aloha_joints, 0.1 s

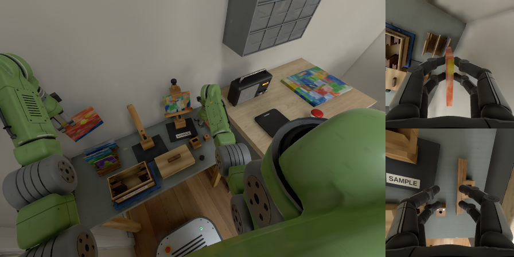R joints 19 -3 65 36 147 106 -147, 568 -361 85, 18 -5 -98, 8 -99 7, 36, tips 19 -26 147, 18 26 146, -18 26 147, -18 -26 147. L joints 2 38 49 33 117 149 -42, 667 230 304, 11 4 -99, 92 38 12, 10, tips 19 12 146, 18 -14 146, -18 -13 146, -18 13 146. Torso joints 735. Base. Camera 100 -35 792, 52 -28 -81, -47 -88 0
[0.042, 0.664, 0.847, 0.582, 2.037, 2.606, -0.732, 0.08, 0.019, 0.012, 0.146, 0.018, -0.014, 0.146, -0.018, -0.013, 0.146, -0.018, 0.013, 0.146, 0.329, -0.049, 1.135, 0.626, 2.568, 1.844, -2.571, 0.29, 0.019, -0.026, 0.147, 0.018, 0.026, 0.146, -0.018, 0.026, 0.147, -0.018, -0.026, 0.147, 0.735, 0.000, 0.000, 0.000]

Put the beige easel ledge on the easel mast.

[0.043, 0.662, 0.851, 0.580, 2.035, 2.609, -0.736, 0.00, 0.019, -0.008, 0.136, 0.019, 0.015, 0.130, -0.017, 0.018, 0.127, -0.017, -0.014, 0.132, 0.343, 0.294, 0.910, 0.407, 2.542, 1.832, -2.556, 0.29, 0.019, -0.026, 0.147, 0.018, 0.027, 0.146, -0.018, 0.026, 0.147, -0.018, -0.026, 0.147, 0.735, 0.000, 0.000, 0.000]
